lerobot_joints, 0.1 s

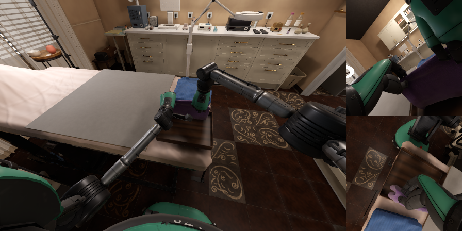R joints 79 13 -77 62 68 -89 -120, 607 -64 921, 65 -16 -74, -72 16 -67, 5, tips 19 38 124, 21 59 125, 4 57 124, -12 54 122, -27 55 109. L joints 19 14 -30 101 -38 -45 55, 613 110 922, 67 5 -74, -74 -6 -67, 5, tips 13 -41 123, 21 -60 126, 4 -60 126, -13 -54 122, -28 -55 109. Torso joints 288. Base. Head 10 42. Camera 117 14 1343, 67 13 -73, 17 -98 -1
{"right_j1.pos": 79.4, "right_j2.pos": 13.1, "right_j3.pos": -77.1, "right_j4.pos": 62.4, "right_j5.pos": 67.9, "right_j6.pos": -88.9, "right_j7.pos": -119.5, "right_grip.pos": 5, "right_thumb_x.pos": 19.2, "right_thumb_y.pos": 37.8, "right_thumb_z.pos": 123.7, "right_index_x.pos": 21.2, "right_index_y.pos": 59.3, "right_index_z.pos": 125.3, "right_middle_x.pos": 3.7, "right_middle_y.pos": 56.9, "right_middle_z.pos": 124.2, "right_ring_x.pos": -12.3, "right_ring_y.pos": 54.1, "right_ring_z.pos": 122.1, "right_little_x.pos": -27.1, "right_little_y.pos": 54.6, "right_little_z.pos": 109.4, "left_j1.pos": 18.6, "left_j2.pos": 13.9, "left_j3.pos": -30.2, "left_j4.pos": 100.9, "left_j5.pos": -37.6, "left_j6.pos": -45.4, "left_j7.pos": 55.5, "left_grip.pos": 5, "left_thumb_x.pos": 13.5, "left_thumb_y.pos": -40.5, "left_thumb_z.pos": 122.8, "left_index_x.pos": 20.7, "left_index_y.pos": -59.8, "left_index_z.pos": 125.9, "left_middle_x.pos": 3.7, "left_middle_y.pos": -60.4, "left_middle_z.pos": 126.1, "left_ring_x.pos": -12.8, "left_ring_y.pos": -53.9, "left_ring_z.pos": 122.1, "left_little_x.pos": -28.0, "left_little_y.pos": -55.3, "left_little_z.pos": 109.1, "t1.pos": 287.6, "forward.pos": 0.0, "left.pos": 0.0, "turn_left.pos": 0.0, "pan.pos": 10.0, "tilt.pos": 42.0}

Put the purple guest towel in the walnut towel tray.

{"right_j1.pos": 78.1, "right_j2.pos": 14.7, "right_j3.pos": -77.0, "right_j4.pos": 65.7, "right_j5.pos": 68.2, "right_j6.pos": -89.5, "right_j7.pos": -118.0, "right_grip.pos": 0, "right_thumb_x.pos": 17.2, "right_thumb_y.pos": 55.5, "right_thumb_z.pos": 116.7, "right_index_x.pos": 20.7, "right_index_y.pos": 48.6, "right_index_z.pos": 121.6, "right_middle_x.pos": 4.0, "right_middle_y.pos": 53.0, "right_middle_z.pos": 122.5, "right_ring_x.pos": -12.2, "right_ring_y.pos": 53.1, "right_ring_z.pos": 121.8, "right_little_x.pos": -27.0, "right_little_y.pos": 54.6, "right_little_z.pos": 109.4, "left_j1.pos": 16.8, "left_j2.pos": 14.2, "left_j3.pos": -30.4, "left_j4.pos": 102.7, "left_j5.pos": -37.2, "left_j6.pos": -47.2, "left_j7.pos": 54.6, "left_grip.pos": 0, "left_thumb_x.pos": 16.8, "left_thumb_y.pos": -56.0, "left_thumb_z.pos": 116.8, "left_index_x.pos": 19.9, "left_index_y.pos": -47.8, "left_index_z.pos": 121.7, "left_middle_x.pos": 4.4, "left_middle_y.pos": -53.7, "left_middle_z.pos": 123.4, "left_ring_x.pos": -12.5, "left_ring_y.pos": -53.4, "left_ring_z.pos": 121.2, "left_little_x.pos": -28.0, "left_little_y.pos": -56.1, "left_little_z.pos": 109.1, "t1.pos": 287.6, "forward.pos": 0.0, "left.pos": -0.1, "turn_left.pos": 0.0, "pan.pos": 10.0, "tilt.pos": 42.0}
